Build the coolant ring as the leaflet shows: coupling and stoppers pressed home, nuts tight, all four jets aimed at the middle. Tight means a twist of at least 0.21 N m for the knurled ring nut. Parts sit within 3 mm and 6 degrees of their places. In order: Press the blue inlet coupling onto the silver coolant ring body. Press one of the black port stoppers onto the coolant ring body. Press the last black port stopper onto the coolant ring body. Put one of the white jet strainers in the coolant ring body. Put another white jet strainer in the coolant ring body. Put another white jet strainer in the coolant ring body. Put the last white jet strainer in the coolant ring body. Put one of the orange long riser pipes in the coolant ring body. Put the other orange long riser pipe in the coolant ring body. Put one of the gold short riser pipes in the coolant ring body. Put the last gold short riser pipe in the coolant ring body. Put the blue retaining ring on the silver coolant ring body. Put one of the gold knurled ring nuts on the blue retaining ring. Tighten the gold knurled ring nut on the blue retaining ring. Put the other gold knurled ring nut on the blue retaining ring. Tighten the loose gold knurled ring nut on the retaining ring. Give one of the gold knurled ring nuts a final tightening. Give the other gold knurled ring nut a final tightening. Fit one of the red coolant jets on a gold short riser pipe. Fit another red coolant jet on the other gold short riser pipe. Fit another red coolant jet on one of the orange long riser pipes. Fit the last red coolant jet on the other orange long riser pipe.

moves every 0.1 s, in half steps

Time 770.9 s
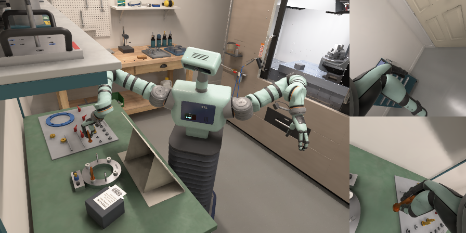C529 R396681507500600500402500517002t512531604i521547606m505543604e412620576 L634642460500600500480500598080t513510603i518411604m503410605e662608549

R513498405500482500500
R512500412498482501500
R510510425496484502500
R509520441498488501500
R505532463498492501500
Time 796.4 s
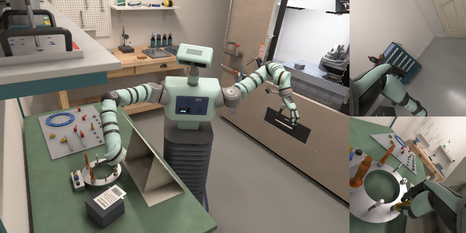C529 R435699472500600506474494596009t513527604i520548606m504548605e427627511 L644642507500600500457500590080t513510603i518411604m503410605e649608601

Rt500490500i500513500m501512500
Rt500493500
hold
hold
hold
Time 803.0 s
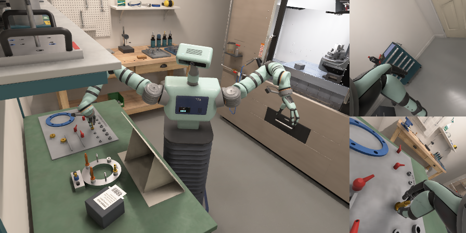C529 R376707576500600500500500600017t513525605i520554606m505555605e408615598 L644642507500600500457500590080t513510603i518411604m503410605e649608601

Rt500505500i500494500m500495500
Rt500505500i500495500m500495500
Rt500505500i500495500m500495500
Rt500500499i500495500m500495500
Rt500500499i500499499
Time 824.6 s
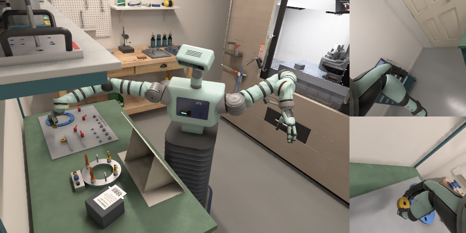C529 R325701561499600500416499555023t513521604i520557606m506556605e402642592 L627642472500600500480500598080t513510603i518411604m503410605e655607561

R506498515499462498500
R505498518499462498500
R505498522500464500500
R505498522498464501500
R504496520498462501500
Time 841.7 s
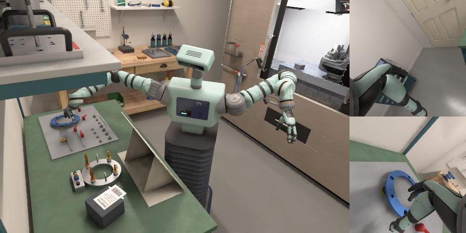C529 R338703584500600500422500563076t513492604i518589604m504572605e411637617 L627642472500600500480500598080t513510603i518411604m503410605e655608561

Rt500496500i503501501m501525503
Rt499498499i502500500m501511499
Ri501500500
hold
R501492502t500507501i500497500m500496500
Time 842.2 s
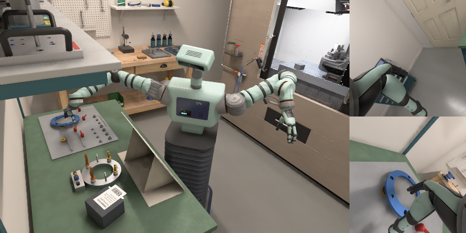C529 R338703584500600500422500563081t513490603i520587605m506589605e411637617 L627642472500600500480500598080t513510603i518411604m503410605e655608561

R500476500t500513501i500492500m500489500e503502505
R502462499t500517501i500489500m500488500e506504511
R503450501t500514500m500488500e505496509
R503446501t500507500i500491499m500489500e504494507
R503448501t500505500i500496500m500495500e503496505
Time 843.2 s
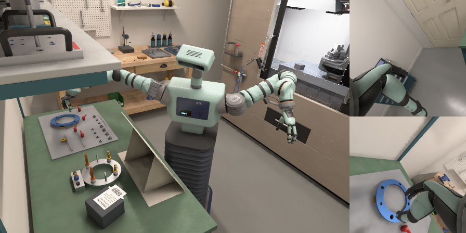C529 R338684584500600500422500563042t513515604i520569605m506569605e412636620 L627642472500600500480500598080t513510603i518411604m503410605e655608561

Rt500495500
hold
hold
R504498498498500501500
R502502492495500498500
R503508485488500499500e499498498
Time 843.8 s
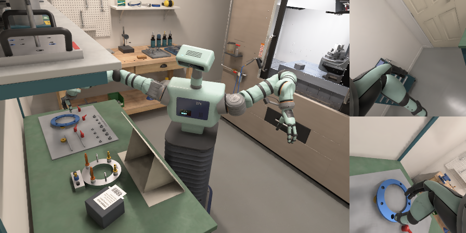C529 R339684583500600498422501563046t513510604i520569605m506569605e412636619 L627642472500600500480500598080t513510603i518411604m503410605e655608561

R503514476483500498500e499498498
R505516468476502497500e500500500
R506520460469504496500e500502500
R508524452461506496500e501504502
R512522441454508495500e502502504
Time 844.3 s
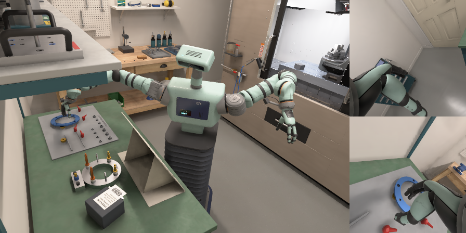C529 R340691572503596473424519562046t513510604i520569605m506569605e412636619 L627642472500600500480500598080t513510603i518411604m503410605e655608561

R512518434448514492500e501504502
R513514427440520489500e501506502
R513508423433526486500e501506502
R508498423427534482500e501506502
R503488426421542479500e502506504
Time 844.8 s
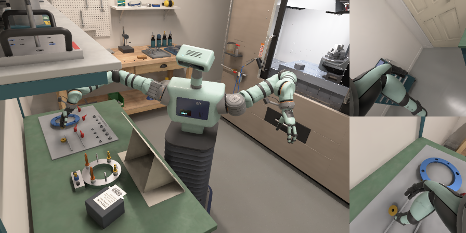C529 R342694550500566425442561554046t513510604i520568605m506569605e412637618 L627642472500600500480500598080t513510603i518411604m503410605e655608561

R496476434416550475500e498506501
R484466445413560469500e502506504
R470462462410568464500e501506502
R462462475409570465500e500508500
R459468488412568472500e495514496
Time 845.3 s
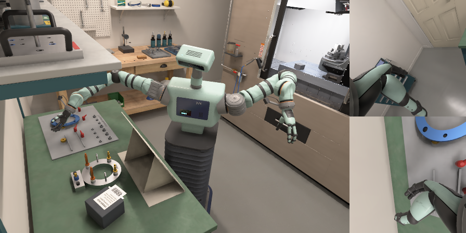C529 R335684536456498410485599504046t513510604i520568605m506569605e411638618 L627642472500600500480500598080t513510603i518411604m503410605e655608561

R465480498422564481500
R473490512432562487500
R480500527440564489500
R487510543445566491500e493510488
R491516564443572487500e493510488
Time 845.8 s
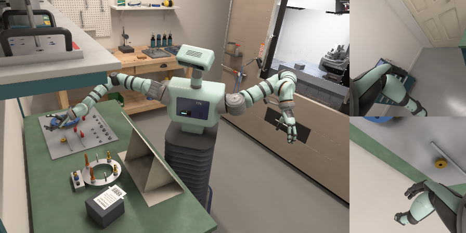C529 R326682542414463465483586451046t513510604i520568605m506569605e410642616 L627642472500600500480500598080t513510603i518411604m503410605e655608561

R491512580421584476500e494514489
R489504585392592463500e496520493
R494504574368590457500e499524498
R506510554360588459500e498526496
R521516534364586462500e499524498 Le502502499
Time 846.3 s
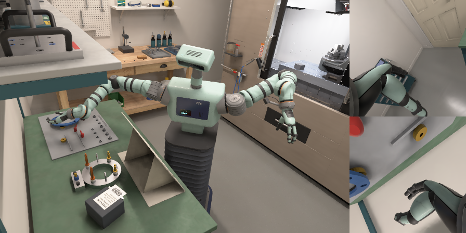C529 R324687565420515559445523420046t513510604i520568605m506569605e409648615 L627642472500600500480500598080t513510603i518411604m503410605e656607561

R530520518372584464500e499526498
R533516512385582469500e500522500
R532508512402580473500e501510502
R527500524421578479500e500502504
R519490535436576487500e503490505 Le500504500
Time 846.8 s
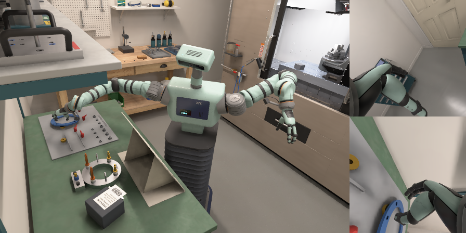C529 R334694569479589541403485483046t513510604i520568605m506569605e410652615 L627642472500600500480500598080t513510603i518411604m503410605e656608561

R513486541451572493500e504486507
R509482543461566496500e504484507
R508480541470560498500e504484507
R506480537475554500500e503484505
R505480531479546500500e503482505
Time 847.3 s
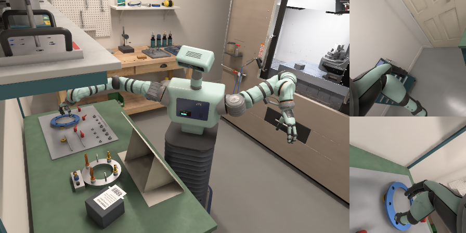C529 R337691579499599511411494546046t513510604i520568605m506569605e411648617 L627642472500600500480500598080t513510603i518411604m503410605e656609561

R505482527484538500500
R505484522489530501500
R504488516492522502500
R503492510496516500500
R503494505
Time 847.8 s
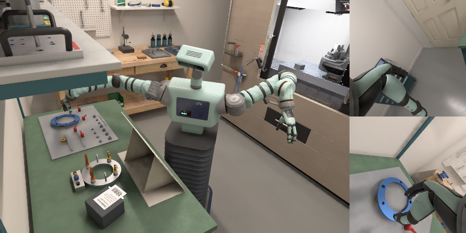C529 R338688583500600500426500568046t513510604i520568605m506569605e411646618 L627642472500600500480500598080t513510603i518411604m503410605e656608561

R502494504500502500500
R501496502
hold
hold
R502516499
R502536499
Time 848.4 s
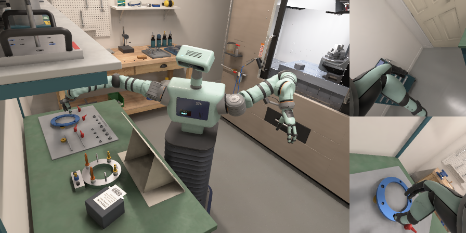C529 R338689583500600500427500568046t513510604i520568605m506569605e411646618 L627642472500600500480500598080t513510603i518411604m503410605e656608561

R503542501
R503540501
R501534502
R501526502
R503512501
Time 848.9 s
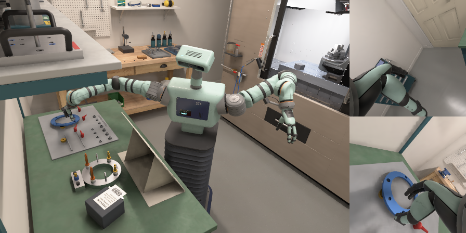C529 R338700584500600500427500568046t513510604i520568605m506569605e411650618 L627642472500600500480500598080t513510603i518411604m503410605e656608561

hold
hold
hold
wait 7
R500510504488500499500t500502500m500499500
R499524507480500497500t500509500i500496500m500496500
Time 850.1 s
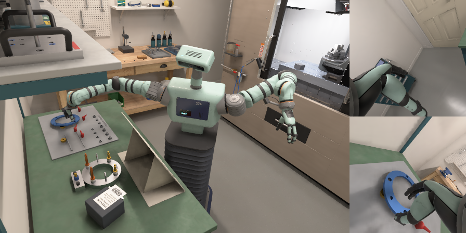C529 R338702584501600497427503568046t513510604i520568605m506569605e411652619 L627642472500600500480500598080t513510603i518411604m503410605e656608561

R499528507485500497500t500503500i500498500m500498500
R501526502493500499500t500507500i500496500m500497500
R502522499t500498500i500499500m500499500
R502514499
R502506499
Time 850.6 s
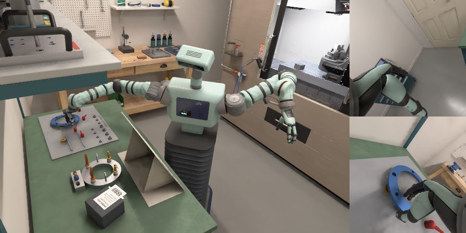C529 R338709584502599490427508568038t513515604i520565605m505565605e413656620 L627642472500600500480500598080t513510603i518411604m503410605e656608561

hold
hold
hold
Rt500505500i500495500m500495500
hold
Ri500495500m500495500
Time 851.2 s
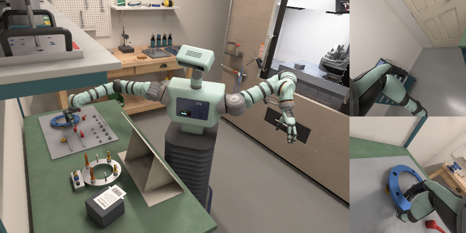C529 R338710584502599490427508568032t513517604i520561605m505561605e412656619 L627642472500600500480500598080t513510603i518411604m503410605e656608561

Rt500504500i500495500m500495500
Rt500504500i500495500m500495500
Rt500504500i500495500m500495500
Rt500504500i500499500m500495500
Rt500505499i500497499m500497499
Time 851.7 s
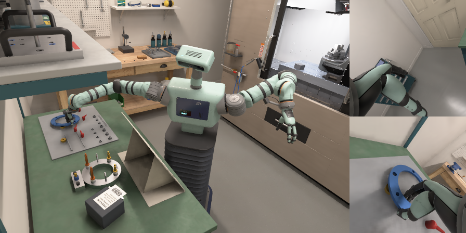C529 R338710584502599490427508568024t513520605i520557606m506556606e412656619 L627642472500600500480500598080t513510603i518411604m503410605e656608561

Rt501515496i499492498m499493497
Rt502525491i499488496m499489494
Rt502526491i499487496m499488495
Rt502526490i498486495m500487494
Ri498486496m500487495
hold
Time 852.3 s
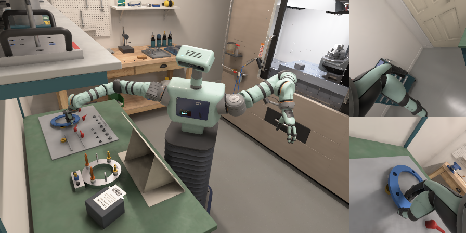C529 R338710584502599490427508568021t513522604i519556605m506556605e413656619 L627642472500600500480500598080t513510603i518411604m503410605e656608561

R503494501
R503492501
R501488502
R501484502
R503482501
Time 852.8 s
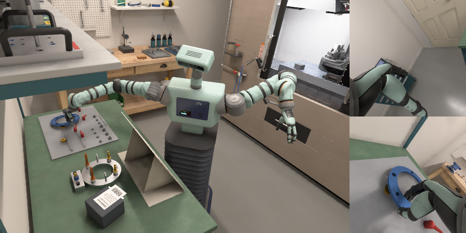C529 R338708584502599489427509568021t513523604i519556606m506556605e413656620 L627642472500600500480500598080t513510603i518411604m503410605e656608561

R502478499
R500474500
R503468501
R504460503501498502500t502524491i499484495m498485494
R503452501501494502500
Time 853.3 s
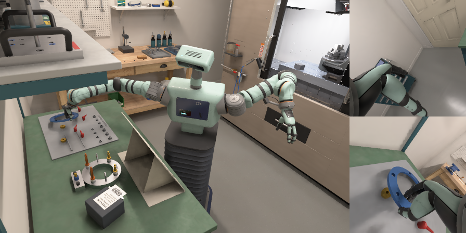C529 R338700584502599489426509567021t513524604i520557606m505557606e413653620 L627642472500600500480500598080t513510603i518411604m503410605e656608561

R503450501501486502500
R503450501501478502500
R501452502503472501500
R500454500500470500500
R502454499500470500500
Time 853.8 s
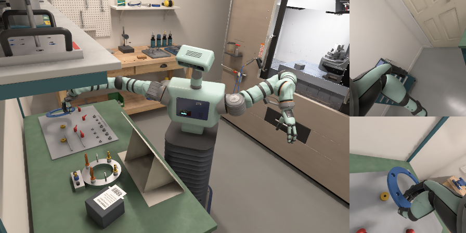C529 R338688584505599490413509548021t513523604i521557606m505557606e414651623 L627642472500600500480500598080t513510603i518411604m503410605e656608561

R505454497501468502500
R508456494501468502500
R511458487501470502500
R515464478501470502500
R520470473501470502500
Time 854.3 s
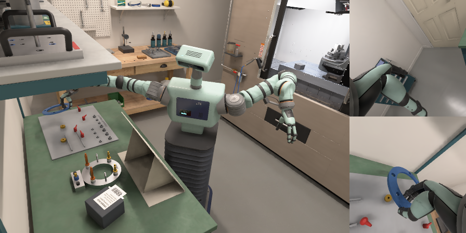C529 R340679580507599492402508520021t513523604i521557606m505557606e416651625 L627642472500600500480500598080t513510603i518411604m503410605e656608561

R522476470500470500500i497484494m500484492
R522482470498470501500
R523486467498470501500
R525490466500470500500
R525492466500468500500
